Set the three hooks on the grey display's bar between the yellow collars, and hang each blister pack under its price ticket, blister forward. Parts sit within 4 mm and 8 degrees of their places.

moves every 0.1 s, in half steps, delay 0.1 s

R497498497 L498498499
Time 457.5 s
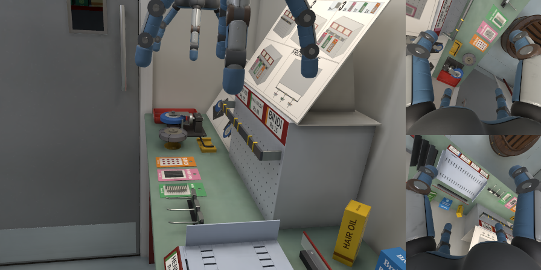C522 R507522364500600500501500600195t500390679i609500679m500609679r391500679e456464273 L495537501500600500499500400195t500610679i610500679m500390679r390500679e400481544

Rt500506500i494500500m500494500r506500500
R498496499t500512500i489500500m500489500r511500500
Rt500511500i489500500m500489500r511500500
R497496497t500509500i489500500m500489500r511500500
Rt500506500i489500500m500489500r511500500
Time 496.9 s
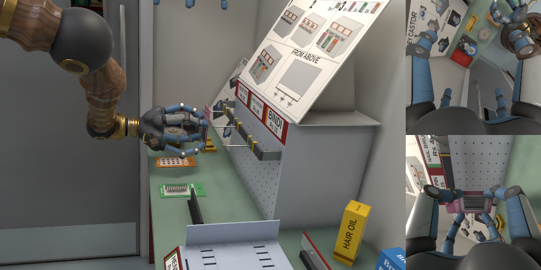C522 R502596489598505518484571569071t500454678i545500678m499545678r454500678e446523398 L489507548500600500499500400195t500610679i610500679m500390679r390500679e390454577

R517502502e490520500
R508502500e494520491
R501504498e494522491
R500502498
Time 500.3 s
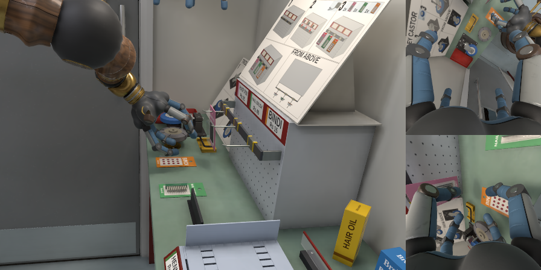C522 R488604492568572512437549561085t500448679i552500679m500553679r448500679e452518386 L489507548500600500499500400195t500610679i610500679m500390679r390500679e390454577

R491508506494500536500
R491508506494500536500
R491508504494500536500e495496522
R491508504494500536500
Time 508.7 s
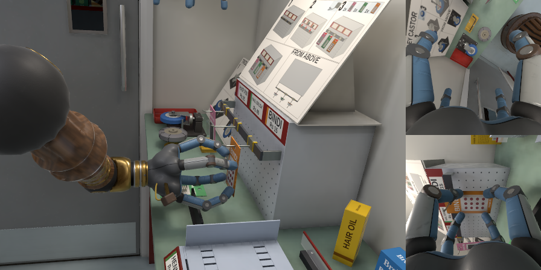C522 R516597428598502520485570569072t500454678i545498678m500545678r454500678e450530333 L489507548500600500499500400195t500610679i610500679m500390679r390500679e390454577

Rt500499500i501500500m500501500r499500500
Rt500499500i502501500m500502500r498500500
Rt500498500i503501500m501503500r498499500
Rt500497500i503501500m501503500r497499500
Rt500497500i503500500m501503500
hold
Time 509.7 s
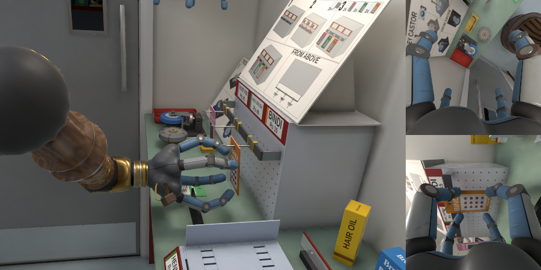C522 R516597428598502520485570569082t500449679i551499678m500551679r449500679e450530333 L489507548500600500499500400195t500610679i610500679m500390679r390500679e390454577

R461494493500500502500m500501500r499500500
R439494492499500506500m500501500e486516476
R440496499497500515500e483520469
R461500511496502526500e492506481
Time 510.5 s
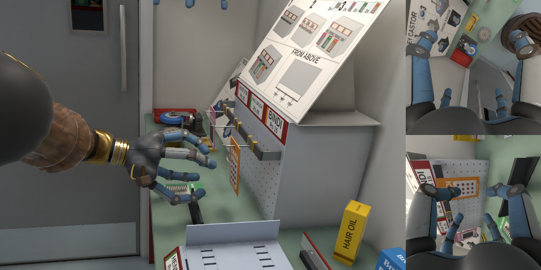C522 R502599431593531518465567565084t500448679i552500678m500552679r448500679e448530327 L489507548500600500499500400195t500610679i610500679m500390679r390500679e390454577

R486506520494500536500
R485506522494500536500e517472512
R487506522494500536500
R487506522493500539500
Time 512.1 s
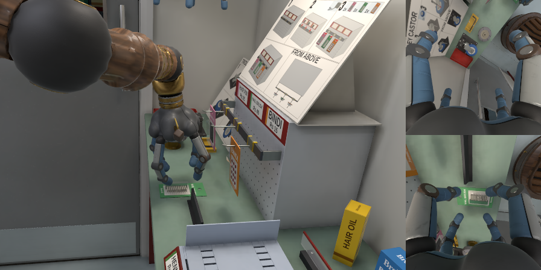C522 R490610451513599502419510557084t500448679i552500678m500552679r448500679e457517349 L489507548500600500499500400195t500610679i610500679m500390679r390500679e390454577

R491526512497500521500
R495526503
R498520499
hold
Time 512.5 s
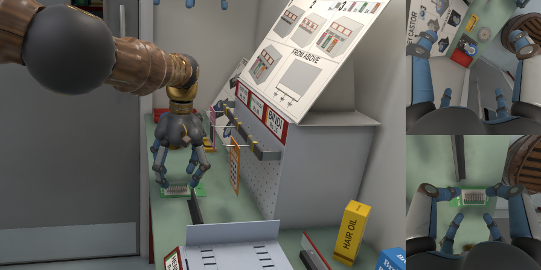C522 R488616454500600499418500557084t500448679i552500678m500552679r448500679e456521357 L489507548500600500499500400195t500610679i610500679m500390679r390500679e390454577

hold
hold
hold
R497510497
R497522495
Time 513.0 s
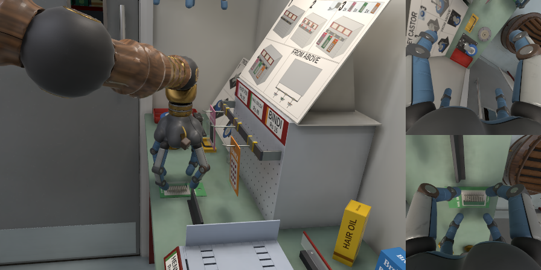C522 R488616454500600499418501557084t500448679i552500678m500552679r448500679e456521357 L489507548500600500499500400195t500610679i610500679m500390679r390500679e390454577

R497526495
R498522499502502500500
R498512499
R498502499500500500500
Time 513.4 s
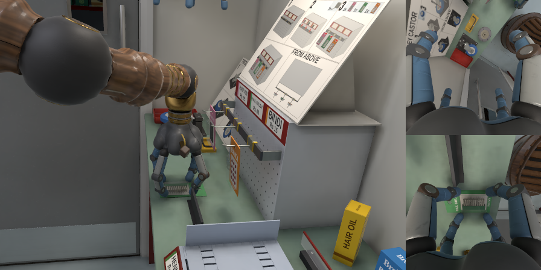C522 R488622453500600500418500558084t500448679i552500678m500552679r448500679e454524358 L489507548500600500499500400195t500610679i610500679m500390679r390500679e390454577

hold
Rt500503500i498500500m500498500r502501500
Rt500508500i493500500m500493500r508501500
Rt500505500i497500500m500496500r503501500
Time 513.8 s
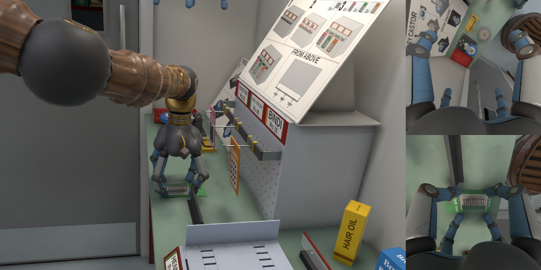C522 R488622453500600500418500558082t500450679i551500678m500551678r449500678e454525358 L489507548500600500499500400195t500610679i610500679m500390679r390500679e390454577

Rt500502499i496500499m500496499r504500499
Rt500503498i494500498m500494498r506499498
hold
Rt500506499i493501499m500493499r508499499
hold
Rm501494499
hold
Ri494501498r506499498
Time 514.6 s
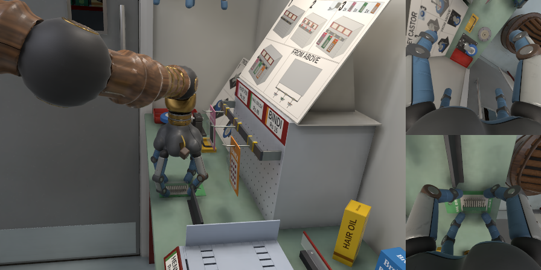C522 R488622453500600500419500558072t500454679i546499678m499546678r454501678e454525358 L489507548500600500499500400195t500610679i610500679m500390679r390500679e390454577

R498498499
R498488499e503490505
R498476499e506482501
R498464499502500491500
R498462499504500481500
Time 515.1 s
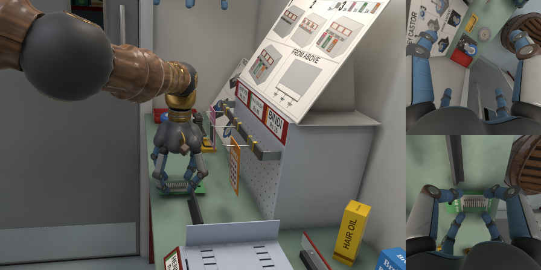C522 R488619453501600500419501558072t500454678i545499678m499546678r454501678e455523357 L489507548500600500499500400195t500610679i610500679m500390679r390500679e390454577

R498468499504500472500m502494498r506497498
R500476498504500466500
R498480499506500464500
R496482499506500464500
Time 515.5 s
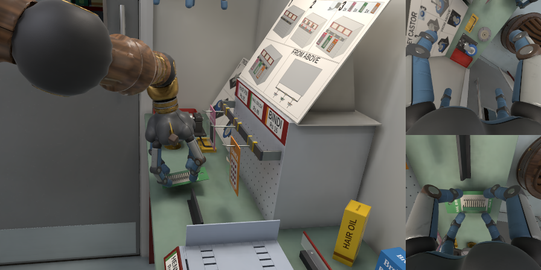C522 R489612454523597503420517558072t500454679i545499678m499545678r454500678e456519352 L489507548500600500499500400195t500610679i610500679m500390679r390500679e390454577

R496482501506498464500
R498482500506498464500e501496496
R498482499506500466500e500498498
R498482499506500466500e499504502
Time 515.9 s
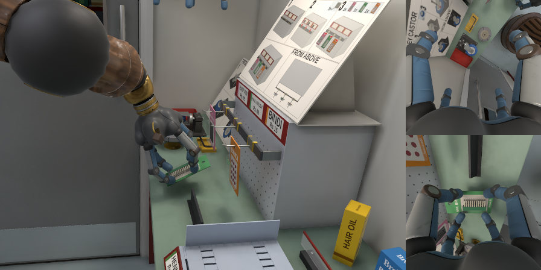C522 R489608454549587508427535559072t500454679i545499678m499545678r454500678e457518348 L489507548500600500499500400195t500610679i610500679m500390679r390500679e390454577

R498484500506500464500
R498484500506500464500
R498482500506500464500
R498482500506500464500
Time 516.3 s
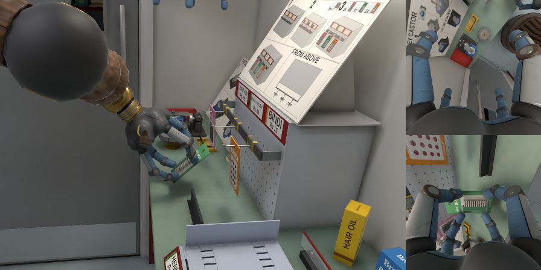C522 R490604455570571512439550561072t500454679i545499678m499545678r454500678e456520348 L489507548500600500499500400195t500610679i610500679m500390679r390500679e390454577

R498484499506500464500
R498484499506500464500i495502498m503495498r506496498
R500484500506500462500
R502484500506500462500e495514532
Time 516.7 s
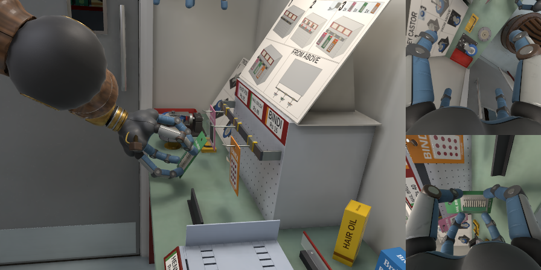C522 R491600455586549515454562563072t500454679i546499678m500545678r455500678e455524351 L489507548500600500499500400195t500610679i610500679m500390679r390500679e390454577

R500484500506500464500
R502484500506500464500
R509488502507500468500
R517492502506500472500
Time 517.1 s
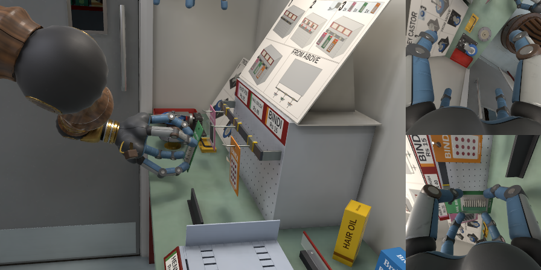C522 R492596456596523517471569566072t500454679i546499678m500545677r455500678e453527357 L489507548500600500499500400195t500610679i610500679m500390679r390500679e390454577

R523496501503500479500
R521498501501500487500
R513498501501500494500
hold
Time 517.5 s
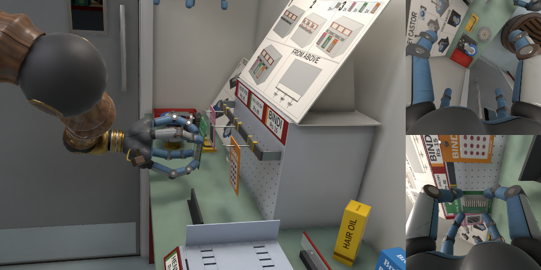C522 R497595457598509517481571568072t500454679i546499678m500545677r455500678e452529361 L489507548500600500499500400195t500610679i610500679m500390679r390500679e390454577

hold
hold
R505496497502500500500
R516496498
R520498499501500498500e503492505
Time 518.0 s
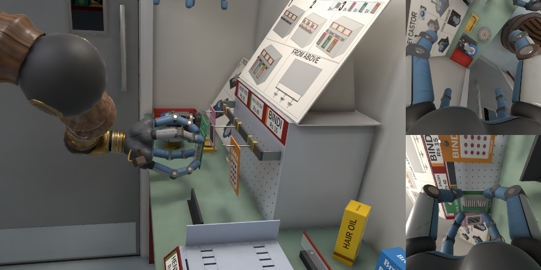C522 R498595457598509518481570568072t500454679i546499678m500545677r455500678e452529361 L489507548500600500499500400195t500610679i610500679m500390679r390500679e390454577

R521500501
R521502503501498498500
R525504502501500498500
R525506502501500494500
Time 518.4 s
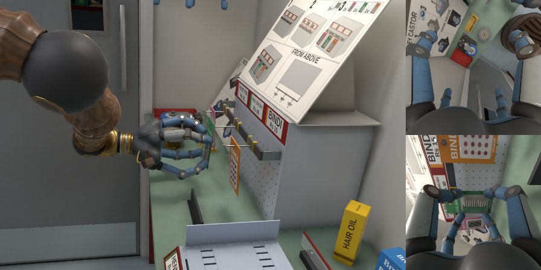C522 R503595457598507518482570569072t500454679i546499678m500545677r455500678e453529362 L489507548500600500499500400195t500610679i610500679m500390679r390500679e390454577

R525504502502500491500
R523502501503500493500
R517502502501500496500
R509502502
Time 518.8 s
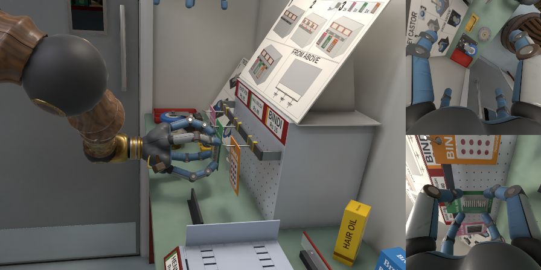C522 R509596458598502518486570570072t500454679i546499678m500545677r455500678e452530364 L489507548500600500499500400195t500610679i610500679m500390679r390500679e390454577

R502502500
R500500498
Rt500505498i495503499m503496499r506495498
hold
hold
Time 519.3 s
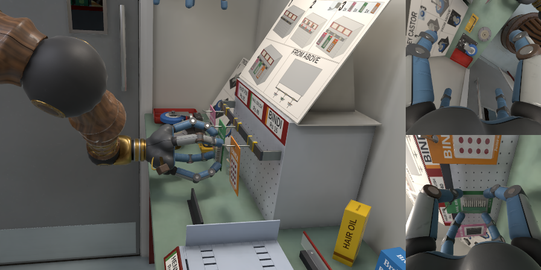C522 R511597459598501518487570570072t500454678i546499678m500545677r454500678e451531365 L489507548500600500499500400195t500610679i610500679m500390679r390500679e390454577

Rt500503499i497501499m502498499r503498499
Rt500500501i500500499m500499500r500501500
Rt500499500i501500500m500501500r499500500
Rt500498500i502500500m500502500r498500500
Rt500498499i503501500m501503500r498499500
Rt500498500i503501500m501503500r498499500
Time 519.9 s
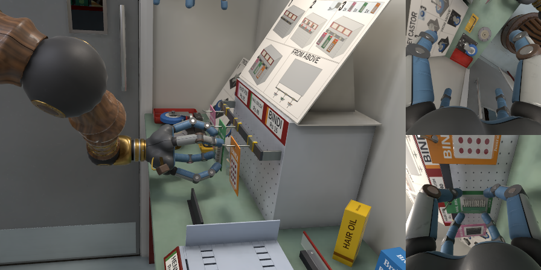C522 R511597459598501518487570570075t500452679i547498678m499546678r453500678e451531365 L489507548500600500499500400195t500610679i610500679m500390679r390500679e390454577

hold
Rr499500500
R493498496t500499500m500501500r498500500
R480496494t500499500i501501501m500502501
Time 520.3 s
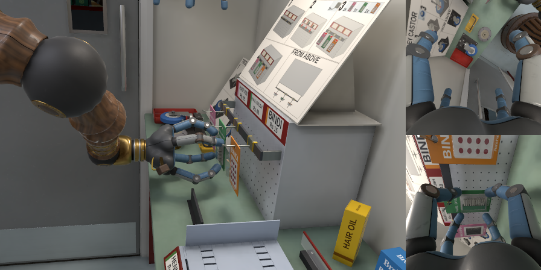C522 R511597459598501518486570570080t500450679i550499678m500549678r451500678e451531365 L489507548500600500499500400195t500610679i610500679m500390679r390500679e390454577

R461494491t500498500i502501501m500502501r498500500
R438490488499500504500m500502501e491520471
R425482487497500513500e493518461
R427476486497500523500i501500500e503496460
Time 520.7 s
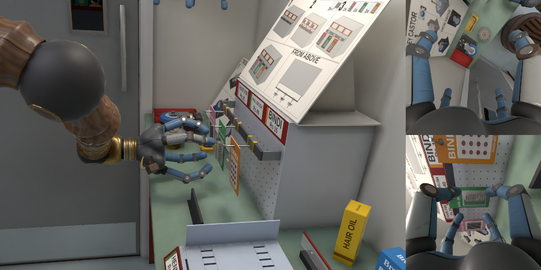C522 R503596457598503518485570569083t500448679i551500679m500551679r449500678e451533362 L489507548500600500499500400195t500610679i610500679m500390679r390500679e390454577

R438474488497500530500
R448478489495500530500m500501500
R459482493496500526500r499500500
R474486496498500517500
